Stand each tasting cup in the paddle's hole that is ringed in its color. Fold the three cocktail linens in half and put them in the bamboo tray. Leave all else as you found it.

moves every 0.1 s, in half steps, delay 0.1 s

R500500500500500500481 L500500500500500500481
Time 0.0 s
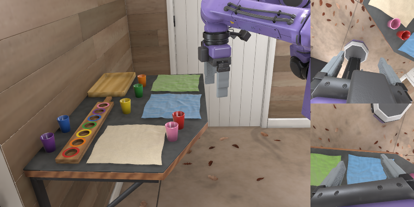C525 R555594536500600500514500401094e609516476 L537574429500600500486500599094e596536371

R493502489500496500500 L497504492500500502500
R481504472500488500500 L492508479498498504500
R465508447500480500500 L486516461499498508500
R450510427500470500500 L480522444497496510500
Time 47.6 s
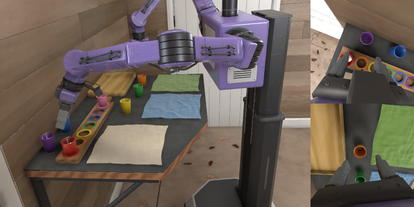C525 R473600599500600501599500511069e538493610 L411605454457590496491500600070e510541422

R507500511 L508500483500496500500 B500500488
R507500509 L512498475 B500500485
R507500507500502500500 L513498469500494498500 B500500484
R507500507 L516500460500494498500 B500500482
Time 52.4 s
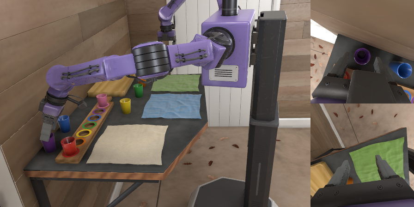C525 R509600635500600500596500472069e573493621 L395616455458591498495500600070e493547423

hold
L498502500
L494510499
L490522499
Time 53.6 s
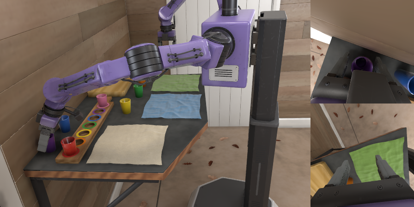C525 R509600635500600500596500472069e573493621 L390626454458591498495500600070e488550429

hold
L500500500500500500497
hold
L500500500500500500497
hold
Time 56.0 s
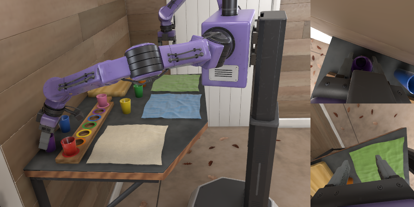C525 R509600635500600500596500472069e573493621 L390626454458591498495500600047e488549428

L508412501500498500500
L513408509500496500500
L518416520500492500500
L528442543500482500500
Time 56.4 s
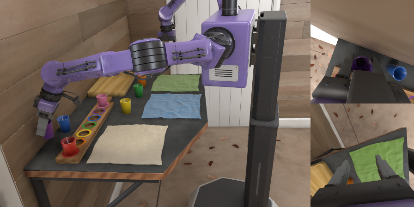C525 R509600635500600500596500472069e573493621 L392610455458591497493500600047e491545426

L537470567500474500500
L542490582500468500500
L543498588500466498500e481482528
L543500588500466498500
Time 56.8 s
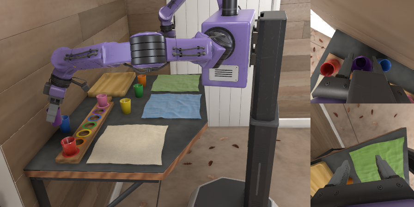C525 R509600635500600500596500472069e573493621 L398605466458590491478500598047e492541427

L545500588500466498500
L545500588500466500500
L547500588500466500500
L547500590500466500500
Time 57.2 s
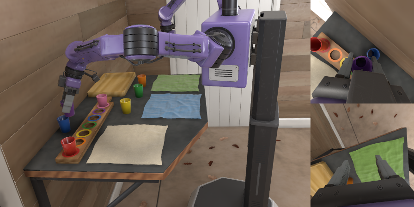C525 R509600635500600500596500472069e573493621 L406605481462591482458500591047e487538434

L545500590500466500500
L545500590500466500500
L545500588502466500500
L547500588502466500500
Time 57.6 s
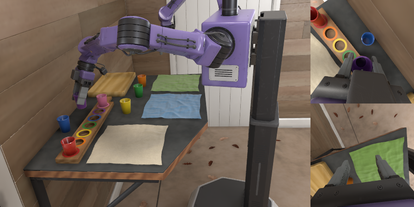C525 R509600635500600500596500472069e573493621 L414605497466590474440500580047e482534445

L547502586500466500500
L542512582500470500500
L535528571500474500500
L525552546502482500500e480530544
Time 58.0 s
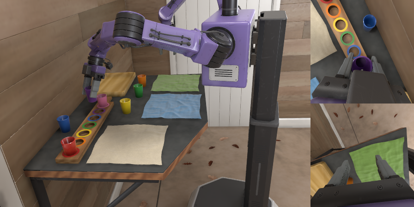C525 R509600635500600500596500472069e573493621 L422606512471590468425500567047e478532458

L512566521e482538524
L502564504e487538509
L500550500500502500500
L500530500
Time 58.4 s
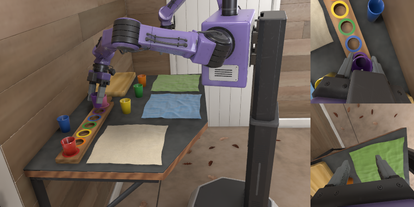C525 R509600635500600500596500472069e573493621 L424617516474591467421500562047e475537464

hold
hold
hold
hold
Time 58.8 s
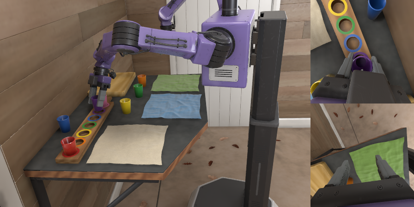C525 R509600635500600500596500472069e573493621 L424619516473590467422500563047e474539465

L500502498
L502504498
L502506500
L502508500
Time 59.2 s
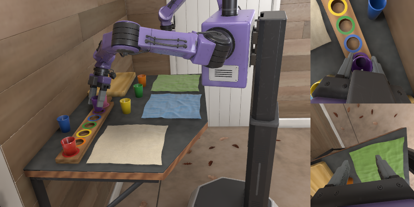C525 R509600635500600500596500472069e573493621 L424620516473591467422500563047e474539465

L502512500
L500514498
L500514500
L500512500
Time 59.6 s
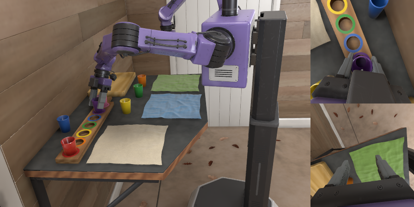C525 R509600635500600500596500472069e573493621 L424622516473591467422500563047e474540465

L502510500
L502508500
hold
L500502500
